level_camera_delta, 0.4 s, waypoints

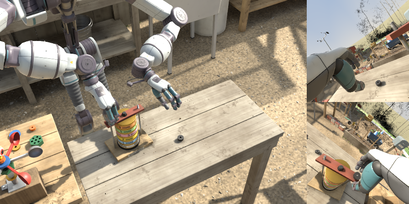R -249 1059 977, -2 100 1, 55 2 -84, 47, tips 21 25 153, 33 91 155, 9 92 155. L 29 1155 1119, 45 79 -43, -56 62 55, 59, tips 22 -18 154, 33 -97 155, 9 -98 154. Base. Camera 2088, -4 71 70, 100 5 0

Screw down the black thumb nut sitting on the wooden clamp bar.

R497499499501424498500t500500500i500500500m500500500 L500500500500500500499t500501500i500500500 B500500500
